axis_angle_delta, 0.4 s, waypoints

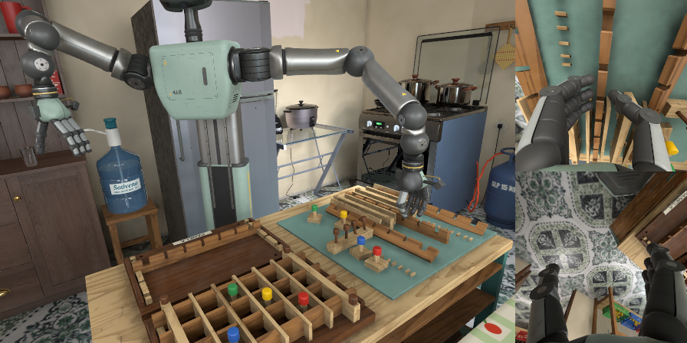R 484 -268 350, 0 0 -100, 0 100 0, 126, tips 0 -75 145, 23 74 147, 0 74 147, -23 74 147. L 207 747 65, -3 3 -100, 70 -71 -4, 21, tips 0 20 144, 23 -19 146, 0 -18 146, -23 -19 146. Base. Camera 1210 512 542, -92 -24 -32, -23 97 -6

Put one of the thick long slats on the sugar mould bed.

right position: 0.0 0.0 -0.1; rotation: 0.86 0.50 -0.13 0.1; index: 0.0 0.0 0.0; middle: 0.0 0.0 0.0; ring: 0.0 0.0 0.0
left position: 0.0 0.1 -1.4; rotation: 0.65 0.21 -0.73 0.7; gripper: 2.2; thumb: 0.0 0.1 0.0; index: 0.0 0.0 0.0; middle: 0.0 0.0 0.0; ring: 0.0 0.0 0.0
